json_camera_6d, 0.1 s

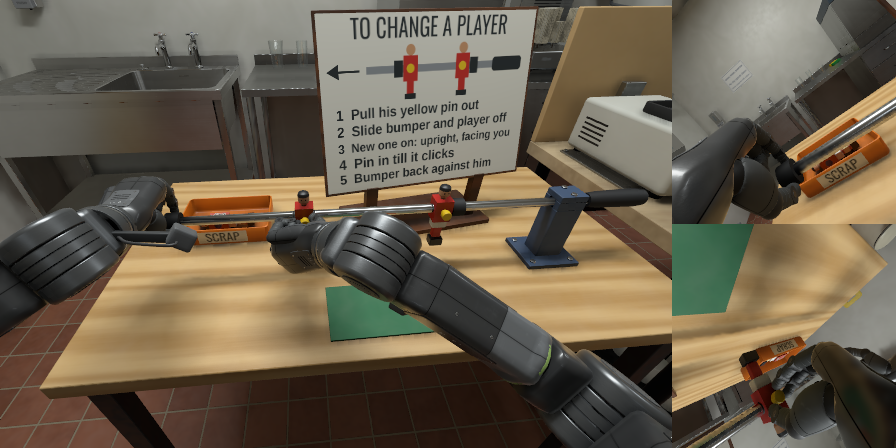R -50 2 526, -8 -50 86, -81 54 23, 14, tips 15 31 124, 25 61 126, 6 59 125, -10 43 56, -22 42 51. L -268 -6 530, -6 33 94, 9 94 -32, 14, tips 16 -27 124, 16 -66 125, 7 -45 62, -10 -43 56, -22 -41 51. Camera 437, 0 -81 -59
{"right": {"position": [-0.050, 0.002, 0.526], "rotation": [0.582, 0.678, 0.448, -0.809, 0.540, 0.234], "gripper": 0.014, "thumb": [0.015, 0.031, 0.124], "index": [0.025, 0.061, 0.126], "middle": [0.006, 0.059, 0.125], "ring": [-0.010, 0.043, 0.056], "little": [-0.022, 0.042, 0.051]}, "left": {"position": [-0.268, -0.006, 0.530], "rotation": [0.995, -0.063, 0.082, 0.086, 0.943, -0.321], "gripper": 0.014, "thumb": [0.016, -0.027, 0.124], "index": [0.016, -0.066, 0.125], "middle": [0.007, -0.045, 0.062], "ring": [-0.010, -0.043, 0.056], "little": [-0.022, -0.041, 0.051]}}

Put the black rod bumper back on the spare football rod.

{"right": {"position": [-0.050, 0.002, 0.526], "rotation": [0.582, 0.678, 0.449, -0.809, 0.540, 0.234], "gripper": 0.041, "thumb": [0.015, 0.017, 0.124], "index": [0.024, 0.076, 0.126], "middle": [0.006, 0.077, 0.125], "ring": [-0.010, 0.041, 0.060], "little": [-0.021, 0.040, 0.057]}, "left": {"position": [-0.268, -0.006, 0.529], "rotation": [0.995, -0.062, 0.082, 0.085, 0.943, -0.320], "gripper": 0.000, "thumb": [0.017, -0.042, 0.119], "index": [0.018, -0.051, 0.121], "middle": [0.007, -0.044, 0.063], "ring": [-0.010, -0.043, 0.056], "little": [-0.022, -0.041, 0.051]}}
